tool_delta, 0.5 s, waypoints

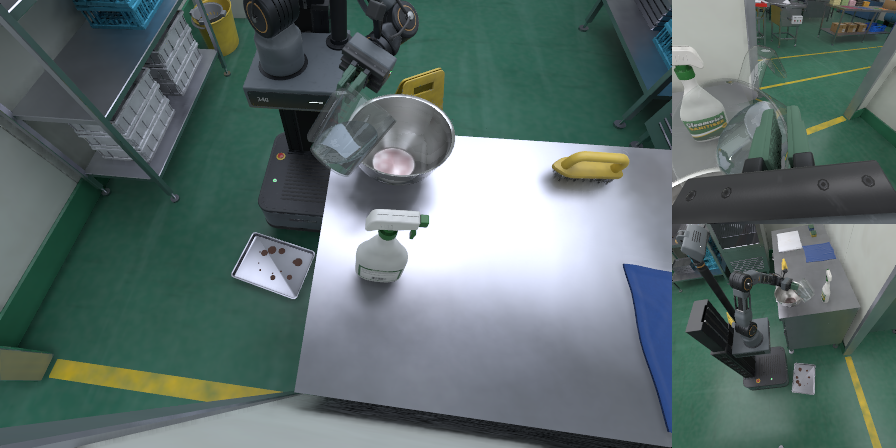R 3 421 504, -56 13 -82, -81 -27 51, 10. Camera 1551, -4 89 45, 100 4 0

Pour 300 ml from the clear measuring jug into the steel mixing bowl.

R492495492495514496490
